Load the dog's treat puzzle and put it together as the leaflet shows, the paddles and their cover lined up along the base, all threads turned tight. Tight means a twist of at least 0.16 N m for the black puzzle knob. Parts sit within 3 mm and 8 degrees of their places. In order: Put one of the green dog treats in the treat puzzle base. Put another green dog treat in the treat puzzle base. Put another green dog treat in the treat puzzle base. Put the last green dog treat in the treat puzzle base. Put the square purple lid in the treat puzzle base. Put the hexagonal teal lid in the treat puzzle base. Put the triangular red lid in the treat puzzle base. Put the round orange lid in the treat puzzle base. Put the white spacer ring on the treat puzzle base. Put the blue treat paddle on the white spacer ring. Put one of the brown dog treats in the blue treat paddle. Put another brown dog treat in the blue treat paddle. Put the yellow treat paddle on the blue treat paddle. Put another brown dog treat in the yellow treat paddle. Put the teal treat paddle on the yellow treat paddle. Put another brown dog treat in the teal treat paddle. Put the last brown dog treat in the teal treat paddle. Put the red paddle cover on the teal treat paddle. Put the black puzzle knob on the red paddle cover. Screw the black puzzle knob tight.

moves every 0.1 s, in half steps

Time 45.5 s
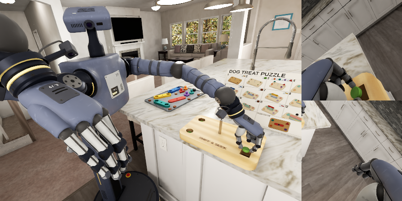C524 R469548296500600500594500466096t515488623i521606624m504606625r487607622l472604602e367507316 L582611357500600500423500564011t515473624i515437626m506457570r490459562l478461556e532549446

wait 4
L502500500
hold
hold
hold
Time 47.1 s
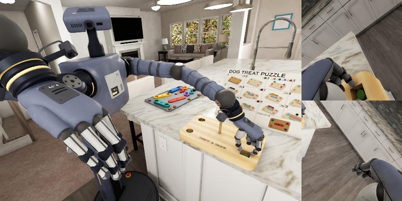C524 R469548296500600500594500466096t515488623i521606624m504606625r487607622l472604602e367507316 L582614357500600500423500564016t515476624i515433626m506457570r490459562l478461557e532551445

Lt501500500m500500502r500500502l501500501
L500496502t500499500i499498500r500501503l501500502
L500482502m500500502r500500502e502484504
L500466502t500499500i500502499m500500503r500501502l500500502e504472506
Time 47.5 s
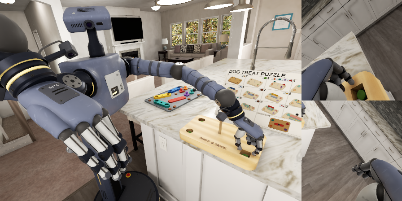C524 R469548295500600500594500466096t515488623i521606624m504606625r487607622l472604602e367506316 L582613357500600500423500564018t515476624i515429626m506457571r490459565l479461558e532550446

L500446504t500499500
L497432510i500502500
L496426530500502500500
L494436558
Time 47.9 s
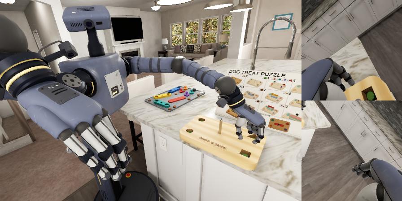C524 R468548295500600500594500466096t515488623i521606624m504606625r487607622l472604602e367506316 L581599360501600500424500565016t515476624i515431626m506457574r490460566l478461560e534542451

L492448586500502502500
L489460603500504502500e516464613
L489472611
L489482611500504502500
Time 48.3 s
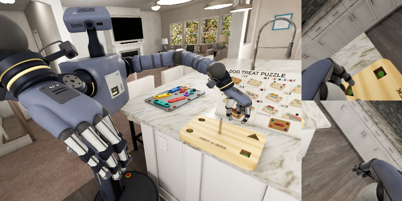C524 R469548296500600500594500466096t515488623i521606624m504606625r487607622l472604602e367507316 L580590380501600500425501566016t515475624i515431626m506457574r490460566l478461560e538535474

L487490611
L486494613502504502500
L488498613e477498609
L488500613500504500500e469496606
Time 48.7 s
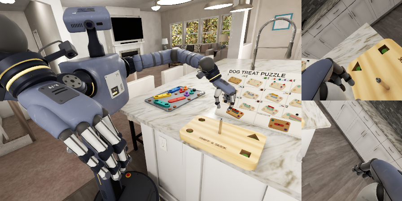C524 R469548296500600500594500466096t515488623i521606624m504606625r487607622l472604602e367507316 L577588405500600500427500568016t515475624i515431626m506457574r490460566l478461560e535534499

L488504615e461498604
L486506613502504502500e455510599
L487508611e450512593
L489510611500504502500e442508590
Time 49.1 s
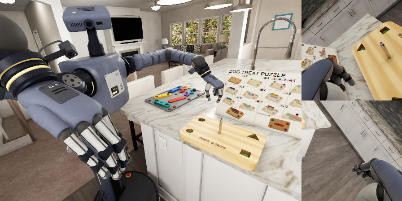C524 R469548296500600500594500466096t515488623i521606624m504606625r487607622l472604602e367507316 L574589429500600500428500570016t515475624i515431626m506457574r490460566l478461560e526535521

L489510611
L489510611500502500500
L487512611502504500500
L489512611
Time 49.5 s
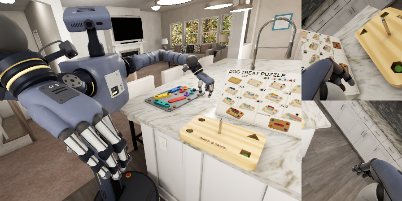C524 R469548296500600500594500466096t515488623i521606624m504606625r487607622l472604602e367507316 L572592454501600500430501571016t515475624i515431626m506457574r490460566l478461560e511538538

L489514611500502502500
L489516611500504502500
L489516611
L489516609502504500500
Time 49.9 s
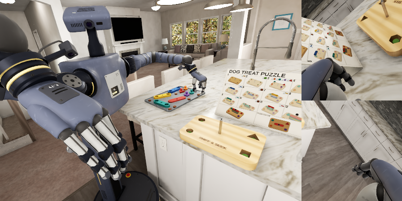C524 R469548296500600500594500466096t515488623i521606624m504606625r487607622l472604602e367507316 L570595478500600500432500573016t515475624i515431626m506457574r490460566l478461560e495541550

L487518609
L489520609500502500500
L489520611500504500500
L489522611
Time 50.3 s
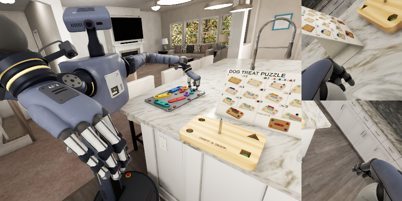C524 R469548296500600500594500466096t515488623i521606624m504606625r487607622l472604602e367507316 L567599502500600500433500575016t515475624i515431626m506457574r490460566l478461560e482542555

Re500500500 L487524609500504500500e461510511
L487524607
L491522598500502500500
L490524584502502502500
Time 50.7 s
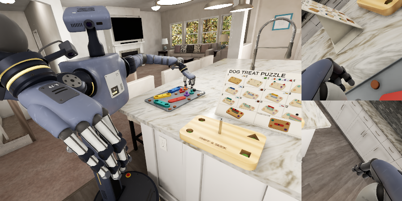C524 R468548296500600500594500466096t515488623i521606624m504606625r487607622l472604602e367507316 L565604525500600499435501576016t515475624i515431626m506457574r490460566l478461560e474543557

L494520562
L497516540502502500500
L499510518
hold
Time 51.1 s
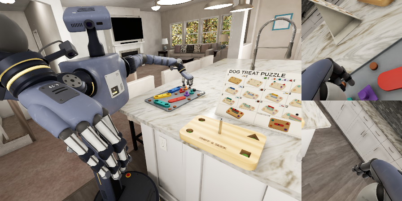C524 R469548296500600500594500466096t515488623i521606624m504606625r487607622l472604602e367507316 L564608535500600500436500577016t515475624i515431626m506457574r490460566l478461560e474543558

L500500500
hold
L498502500
L498518498
L498536496
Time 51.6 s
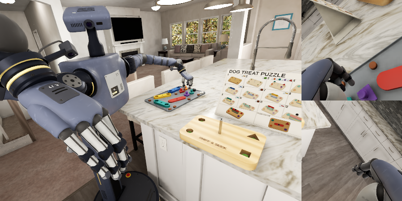C524 R469548296500600500594500466096t515488623i521606624m504606625r487607622l472604602e367507316 L564609535500600500436500577016t515475624i515431626m506457574r490460566l478461560e474543558

L498540496
L500532500t500497500i500505500
L500520502t500489500i500506500
Li500506500
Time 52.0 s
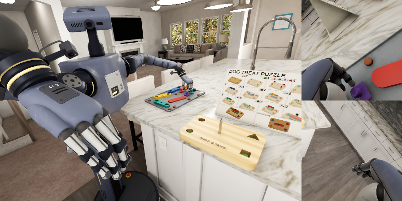C524 R469548296500600500594500466096t515488623i521606624m504606625r487607622l472604602e367507316 L564616535500600500436500577012t515472624i515434626m506457574r490460566l478461560e476543557

Lt500496500i501507500
L500500498i500503499
Lt500495498i501509497m500500499r500500499l501500499
Lt501486495i502513495m500500497r500500497l501500497
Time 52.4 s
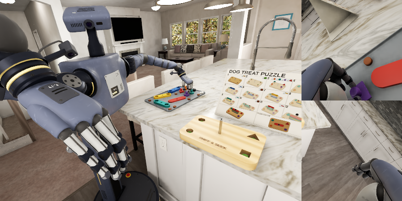C524 R469548296500600500594500466096t515488623i521606624m504606625r487607622l472604602e367507316 L564616535500600500436500577007t515469625i515438625m506457574r490460566l478461560e476543557

Lt502481494i503516495
Lm500500497r500500497
Li502516495m500500497r500500497l501500498
L498498498t502484495i502516494m500500497l501499498
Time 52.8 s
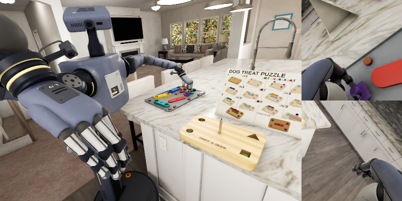C524 R469548296500600500594500466096t515488623i521606624m504606625r487607622l472604602e367507316 L564616535500600500436500577004t515467624i516438626m506456570r490460562l479461556e476543557

Lm500500497r500500497l501500498
L500500500m500500497r500500497l500500498
hold
Lm500500497r500499497l500500498
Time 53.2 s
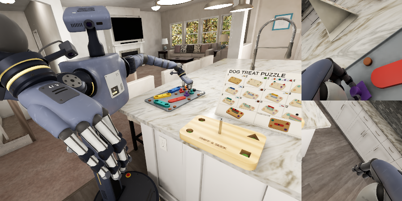C524 R469548296500600500594500466096t515488623i521606624m504606625r487607622l472604602e367507316 L563616534500600500436500577005t516467624i516439625m506456567r490460559l479460554e476543557

L500494500
L500482498
L501468488m500499498r499499499l500499499
L502458474
